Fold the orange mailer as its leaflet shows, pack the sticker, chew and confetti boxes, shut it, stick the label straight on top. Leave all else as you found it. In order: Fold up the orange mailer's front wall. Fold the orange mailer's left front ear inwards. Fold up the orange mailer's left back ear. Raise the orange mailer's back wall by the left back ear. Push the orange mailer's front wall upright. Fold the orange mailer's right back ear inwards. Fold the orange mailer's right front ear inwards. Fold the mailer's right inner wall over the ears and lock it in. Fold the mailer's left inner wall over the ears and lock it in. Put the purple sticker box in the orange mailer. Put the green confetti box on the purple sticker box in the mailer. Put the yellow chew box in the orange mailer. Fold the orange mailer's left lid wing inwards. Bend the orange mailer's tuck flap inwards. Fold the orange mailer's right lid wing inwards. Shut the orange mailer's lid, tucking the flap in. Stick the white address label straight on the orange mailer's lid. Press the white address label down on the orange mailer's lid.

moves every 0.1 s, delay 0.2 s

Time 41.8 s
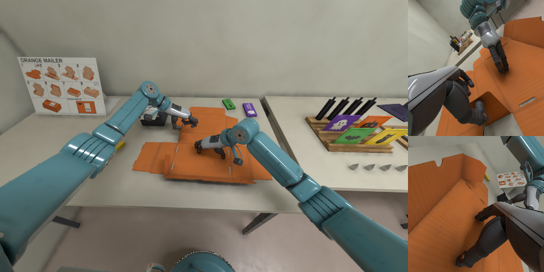C547 R509620337502598519404497528096t516489622i522598626m504605625e578591273 L483610364512599501401512495026t517480605i516422608m506456575e429570300 E505547

L513527503
Ri503492501 L507525502t499503500
Ri503491502 L503516502
Ri503490502 L501507502
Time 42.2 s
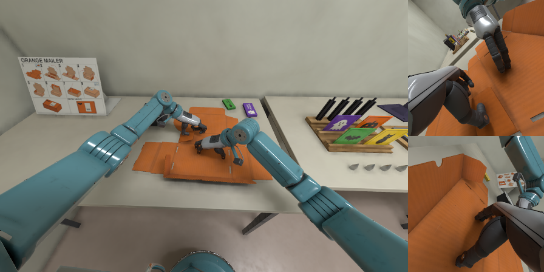C547 R509620337502598519404497528096t516489622i521597626m504605625e578591273 L491620365510599501401510497030t517484607i516422608m506456575e439570301 E505547

Ri503489502 L500505502
Ri504491501 L499503502499501500500
L494492503499503502500
Ri504490502 L488479504500504504500t498501500
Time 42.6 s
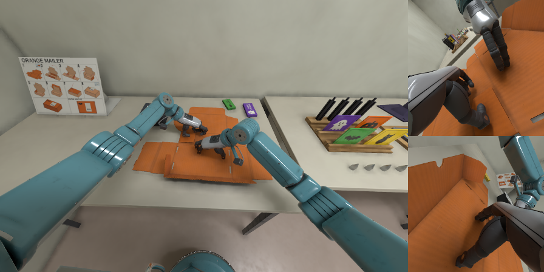C547 R509620337502598519404497527096t516489622i521597626m504605625e578591274 L491622365510600501401510497031t517485607i516422608m506456575e441570301 E505547

Ri504491502 L479473505500504503500
L473476506500502502500
L470480505499501501500t501499500
L471481503499501502500
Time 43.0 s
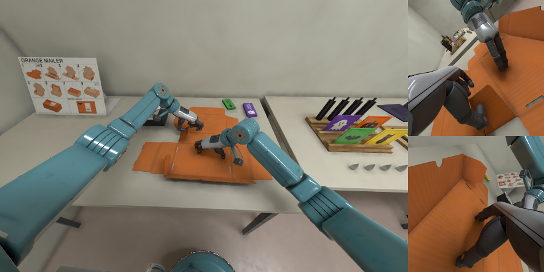C547 R509620337502598519404497527096t516489622i521597626m504605625e578591273 L485613366505600501400505502031t515485607i516422608m506456575e439566303 E505547

L473476500500502503500e479489501
L476472498500503504500e480488501
L485482498
L495496500499501501500
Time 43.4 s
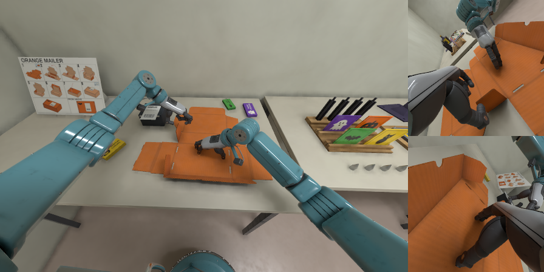C547 R509620337502598519404497527096t516489622i521597626m504605625e578591273 L473602366502600501400502504031t516485607i516422608m506456575e431562303 E505547

Ri503492501
hold
hold
hold
hold
